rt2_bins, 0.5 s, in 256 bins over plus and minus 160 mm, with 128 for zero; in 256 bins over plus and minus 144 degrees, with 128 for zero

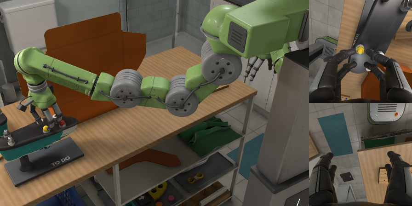R 416 -342 113, 0 0 -100, 0 100 0, 126, tips 18 -74 147, 18 74 147, -18 74 147, -18 -74 147. L 404 660 195, 3 -7 -100, 89 45 0, 23, tips 19 19 146, 18 -20 147, -18 -17 145, -18 17 145. Base. Camera -613 790 982, 71 -38 -59, -47 -88 1

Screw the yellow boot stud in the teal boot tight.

0 128 128 128 128 128 128 0 128 128 128 128 128 128 128 128 128 128 128 128 134 141 128 128 128 183 208 128 128 128 128 128 128 128 127 129 128 129 129 128 128 128
